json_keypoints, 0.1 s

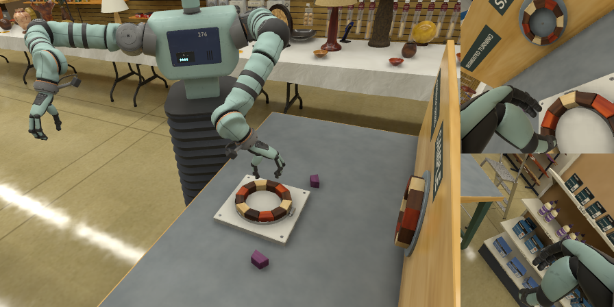R 428 -428 242, 0 0 -100, 92 -39 0, 41, tips 12 12 104, 17 66 105, 4 67 105. L 550 205 113, 0 0 -100, 0 -100 0, 42, tips 13 -12 104, 17 -67 105, 3 -66 105. Base. Camera 1260 124 676, -83 -2 -56, 2 100 -8
{"right": {"points": [428.9, -427.6, 362.1, 400.2, -415.9, 242.2, 456.7, -439.9, 242.0], "thumb": [12.4, 12.2, 104.2], "index": [17.2, 65.9, 105.1], "middle": [3.8, 66.5, 104.9]}, "left": {"points": [550.1, 204.9, 233.2, 550.6, 173.7, 113.3, 550.4, 235.9, 113.2], "thumb": [12.6, -11.7, 104.1], "index": [17.4, -66.6, 105.1], "middle": [2.8, -66.4, 104.8]}, "base": [0.0, 0.0, 0.000]}

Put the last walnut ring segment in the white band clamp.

{"right": {"points": [428.5, -427.9, 362.4, 399.9, -416.2, 242.4, 456.4, -440.1, 242.3], "thumb": [12.5, 12.3, 104.2], "middle": [3.8, 66.6, 104.8]}, "left": {"points": [538.2, 169.6, 267.8, 537.8, 138.7, 147.7, 537.2, 200.9, 147.9], "thumb": [12.7, -11.5, 104.1]}, "base": [0.1, 0.0, 0.000]}
